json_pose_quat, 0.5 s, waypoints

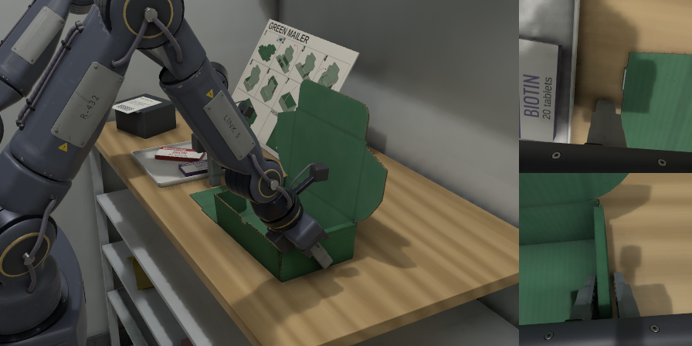R 548 -217 824, 59 4 -81, 6 -100 0, 19. L 523 169 812, 0 0 -100, 5 -100 0, 0. Base. Camera 17 -1002 1411, 42 80 -42, 89 -46 0
{"right": {"position": [0.548, -0.217, 0.824], "rotation": [0.010, -0.951, -0.027, -0.309], "gripper": 0.019}, "left": {"position": [0.523, 0.169, 0.812], "rotation": [0.001, 1.000, 0.025, 0.001], "gripper": 0.000}, "base": [0.000, 0.000, 0.000]}

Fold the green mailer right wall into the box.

{"right": {"position": [0.547, -0.217, 0.808], "rotation": [0.009, -0.939, -0.028, -0.342], "gripper": 0.013}, "left": {"position": [0.523, 0.169, 0.809], "rotation": [0.003, 1.000, 0.026, 0.001]}}
